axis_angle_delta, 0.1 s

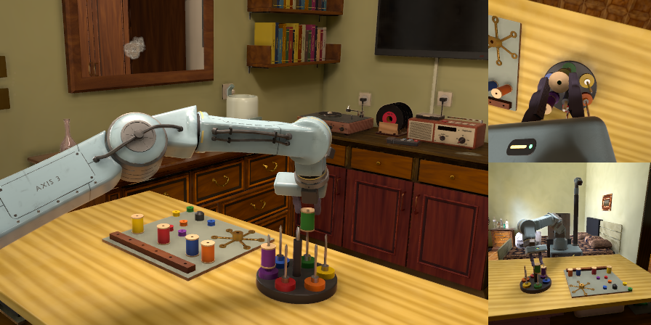R 807 -190 154, 45 19 -87, 44 -90 3, 31. Base. Camera -86 -806 527, 71 66 -25, 68 -73 1

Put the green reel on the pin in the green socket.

position: 0.1 0.0 -3.5; rotation: 0.67 0.73 0.14 0.1; gripper: 2.4
base: 0.0 0.0 0.0
